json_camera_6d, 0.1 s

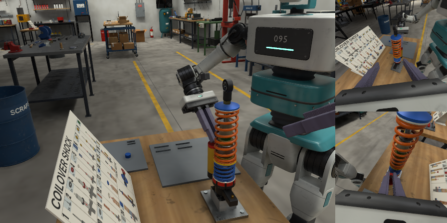R 161 89 902, 36 87 -33, -89 20 -42, 12. L 288 25 572, -53 32 79, 74 -28 61, 88. Base. Camera 1357, -4 -93 -37
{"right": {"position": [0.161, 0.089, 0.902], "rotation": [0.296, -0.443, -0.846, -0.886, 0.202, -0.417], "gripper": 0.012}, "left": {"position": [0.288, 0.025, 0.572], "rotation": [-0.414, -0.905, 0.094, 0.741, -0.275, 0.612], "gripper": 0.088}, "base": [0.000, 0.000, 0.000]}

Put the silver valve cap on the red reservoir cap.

{"right": {"position": [0.161, 0.091, 0.904], "rotation": [0.148, -0.412, -0.899, -0.966, 0.134, -0.220], "gripper": 0.007}, "left": {"position": [0.288, 0.025, 0.572], "rotation": [-0.415, -0.905, 0.095, 0.741, -0.275, 0.612], "gripper": 0.088}, "base": [0.000, 0.000, 0.000]}
